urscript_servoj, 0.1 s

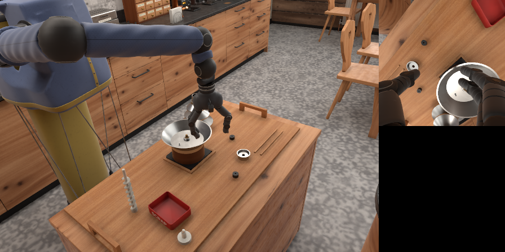R joints 104 16 -109 88 -74 12 -51, 827 12 202, 2 0 -100, -83 -55 -2, 92, tips 0 -63 177, 15 52 178, -15 51 178. Torso joints 716. Base. Camera 1296 -821 863, -47 69 -55, 85 51 -8
servoj([1.8108, 0.2732, -1.9073, 1.5375, -1.2991, 0.2171, -0.8983])
rq_move(102)
set_thumb([0.000, -0.063, 0.177])
set_index([0.015, 0.052, 0.178])
set_middle([-0.015, 0.051, 0.178])
set_torso([0.716])
set_base([0.000, 0.000, 0.0000])

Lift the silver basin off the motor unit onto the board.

servoj([1.7879, 0.3011, -1.8528, 1.6529, -1.3356, 0.1747, -0.4988])
rq_move(132)
set_thumb([0.000, -0.053, 0.177])
set_index([0.015, 0.040, 0.168])
set_middle([-0.015, 0.039, 0.167])
set_base([0.000, 0.000, 0.0002])
